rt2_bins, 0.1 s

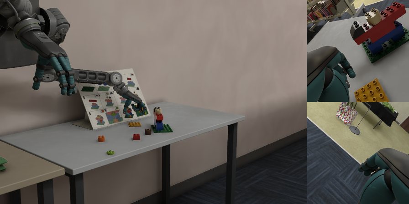R 563 -298 1137, 0 0 -100, 100 0 0, 96, tips 15 -12 123, 21 106 124, 4 106 125, -13 107 122. L 92 753 792, 0 0 -100, -75 -66 0, 33, tips 15 -14 112, 15 -79 112, 6 -44 74, -10 -40 66. Base. Camera 1295 -1034 1308, -51 84 -20, 85 52 0

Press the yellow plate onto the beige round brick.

0 128 128 128 128 128 128 0 128 128 128 128 128 128 128 128 128 128 128 128 128 128 125 128 128 128 176 128 132 125 127 122 128 128 128 131 128 129 131 128 128 128
